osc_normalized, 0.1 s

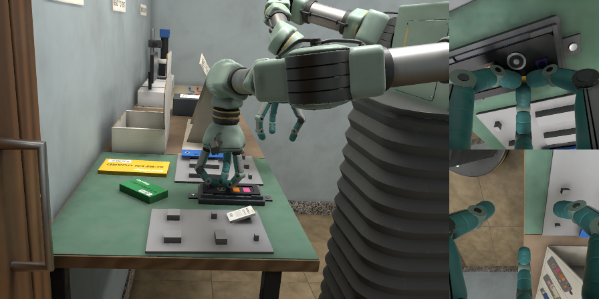R 357 -188 967, 0 0 -100, 87 -50 0, 76, tips 0 -46 146, 40 23 147, -39 23 147. L 515 -1 886, 0 0 -100, 98 21 0, 6, tips 0 11 133, 9 -7 133, -8 -6 133. Base. Camera 599 846 1235, -10 -95 -29, -99 8 7

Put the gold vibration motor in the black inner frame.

[0.000, 0.000, 0.000, 0.000, 0.000, 0.000, -0.07, 0.000, 0.000, 0.000, 0.000, 0.000, 0.000, 0.000, 0.000, 0.000, 0.000, 0.000, 0.000, 0.000, 0.000, 0.000, 1.00, 0.000, 0.000, 0.000, 0.006, -0.005, -0.001, -0.010, 0.006, 0.000, 0.000, 0.000, 0.000]
